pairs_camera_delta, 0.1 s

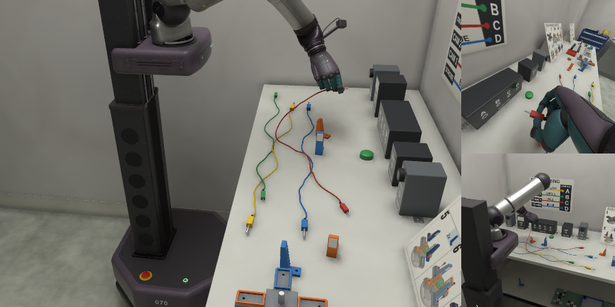R 340 -193 1412, 41 76 49, 7 51 -85, 1, tips 17 34 106, 18 57 109, 7 45 62, -10 42 56, -22 42 51. Base. Camera 718, -3 -86 -51

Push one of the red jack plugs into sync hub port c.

position x=+38 y=+57 z=-8 rotation rx=-0.1 ry=+6.6 rz=+3.5 grip=-1 thumb thumb_x=+2 thumb_y=+18 thumb_z=-10 index index_x=+4 index_y=-17 index_z=-12 middle middle_x=+0 middle_y=+0 middle_z=+0 ring ring_x=+0 ring_y=+0 ring_z=+0 little little_x=+0 little_y=+0 little_z=+0 | base forward=+0 left=+0 turn_left=+0.0
